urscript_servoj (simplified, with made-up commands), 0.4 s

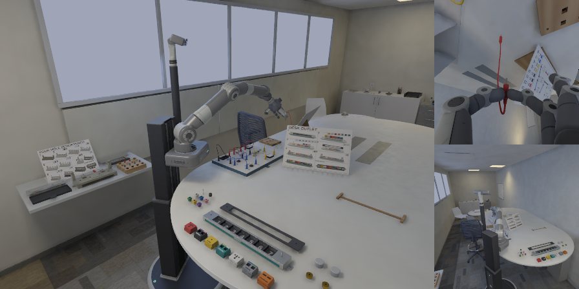R joints -43 51 27 56 -72 56 -47, 625 666 274, 61 29 -73, -44 90 -1, 4, tips 0 -16 159, 30 94 176, 0 11 161, -30 94 176. Torso joints 973. Base. Camera 686 -1408 798, -27 90 -35, 96 28 -2
servoj([-0.7504, 0.8841, 0.4761, 0.9815, -1.2651, 0.9846, -0.8281])
rq_move(249)
set_thumb([0.000, -0.016, 0.159])
set_index([0.030, 0.094, 0.176])
set_middle([0.000, 0.011, 0.161])
set_ring([-0.030, 0.094, 0.176])
set_torso([0.973])
set_base([0.000, 0.000, 0.0000])

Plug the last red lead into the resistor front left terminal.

servoj([-0.8331, 0.9097, 0.3819, 1.0191, -1.3284, 1.0128, -0.6108])
rq_move(255)
set_thumb([0.000, -0.009, 0.154])
set_middle([0.000, -0.003, 0.152])
set_ring([-0.030, 0.095, 0.176])
set_base([0.000, 0.000, 0.0002])
